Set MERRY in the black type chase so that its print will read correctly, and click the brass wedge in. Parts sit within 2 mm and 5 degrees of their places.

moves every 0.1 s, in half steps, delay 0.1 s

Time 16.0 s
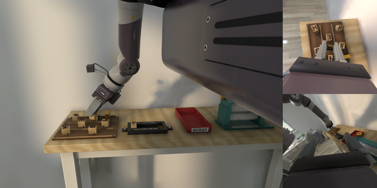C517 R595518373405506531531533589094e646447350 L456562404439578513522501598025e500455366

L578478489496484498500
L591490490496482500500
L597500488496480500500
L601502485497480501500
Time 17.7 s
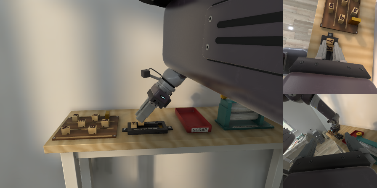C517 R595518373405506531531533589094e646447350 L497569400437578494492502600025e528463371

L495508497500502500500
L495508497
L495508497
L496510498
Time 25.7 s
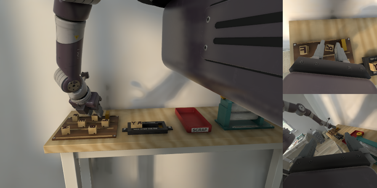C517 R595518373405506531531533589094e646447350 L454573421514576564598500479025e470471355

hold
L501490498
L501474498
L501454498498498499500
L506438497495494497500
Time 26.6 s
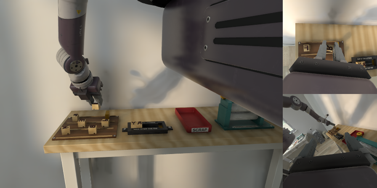C517 R595518373405506531531533589094e646447350 L457560420509581558600494492025e474453357

L526500489481470492500
L526500489481468492500
L527502487482468495500
L527500487484468496500
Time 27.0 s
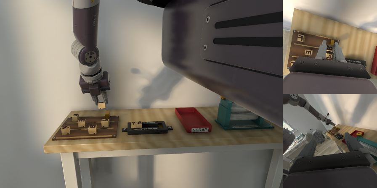C517 R595518373405506531531533589094e646447350 L463560418502588548598488517025e480448361

L530500486483466498500
L530500486485466499500
L528500485486466501500
L528500485486468501500
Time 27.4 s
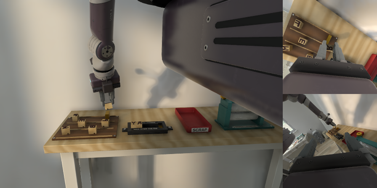C517 R595518373405506531531533589094e646447350 L469560415492593537590491542025e487445365

L528500485487466502500
L531500485489466503500
L531500485490464506500
L532498483491464509500
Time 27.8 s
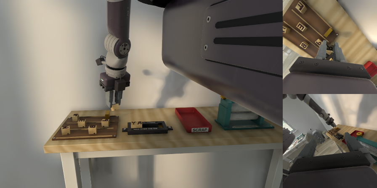C517 R595518373405506531531533589094e646447350 L475560413482595526577497564025e496444368

L532498483493466510500
L532498483494466511500
L532498483496466512500
L532498483498466512500
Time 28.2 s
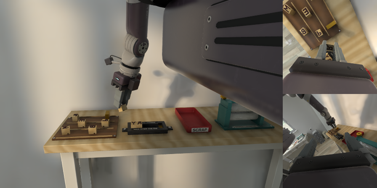C517 R595518373405506531531533589094e646447350 L482560410470594514558506582025e506445369

L532498483499466515500
L532498483501466516500
L533498481502468517500
L533498481505468516500
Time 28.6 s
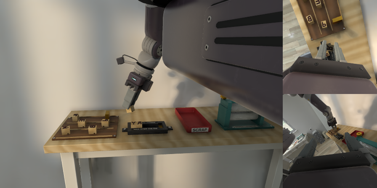C517 R595518373405506531531533589094e646447350 L489560406457590505534511593025e516448369

L533500481507468517500
L532506483508470520500
L532514483510472519500
L532522483512472520500
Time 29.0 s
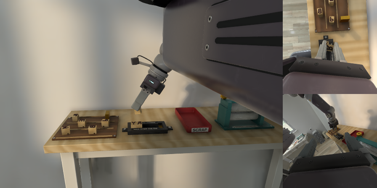C517 R595518373405506531531533589094e646447350 L496561403444583498510509599025e526454369

L529526484511476517500
L520528488507482513500
L511524492505488507500
L503518495
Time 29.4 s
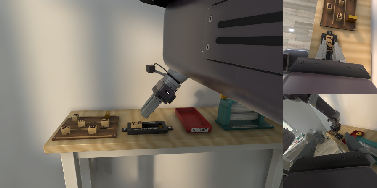C517 R595518373405506531531533589094e646447350 L501566401435576493493503600025e532464370

L499510497
L498504499
hold
hold
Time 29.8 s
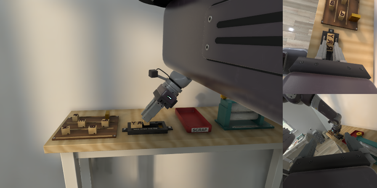C517 R595518373405506531531533589094e646447350 L502569400435576493492502600025e532466370

hold
L496500498
L495504497
L495508497
L496510498
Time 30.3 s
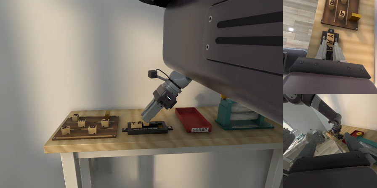C517 R595518373405506531531533589094e646447350 L501570400435576493492502600025e532467370

L496510498
L496510498
L495510497
L490512497
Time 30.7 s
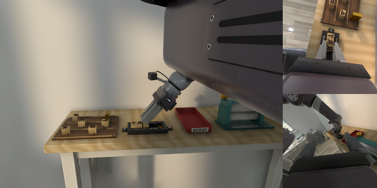C517 R595518373405506531531533589094e646447350 L501572400435576493492502600025e531469370

L489508499
L496504498
L496504498
hold
